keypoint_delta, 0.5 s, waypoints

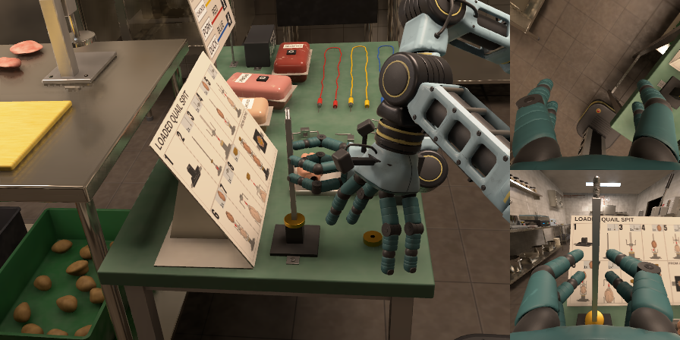R 28 547 891, -98 -8 15, 16 -2 99, 30, tips 19 -23 131, 19 23 131, -19 23 131, -19 -23 131. L 111 517 631, -28 94 -20, -43 7 90, 112, tips 19 66 131, 19 -66 131, -19 -66 131, -19 66 131. Base. Camera 729, -5 53 85, 100 9 0

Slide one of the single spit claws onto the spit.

R571490523491541448507539551t500474500i500526500m500526500r500474500 L500500500 B500500500
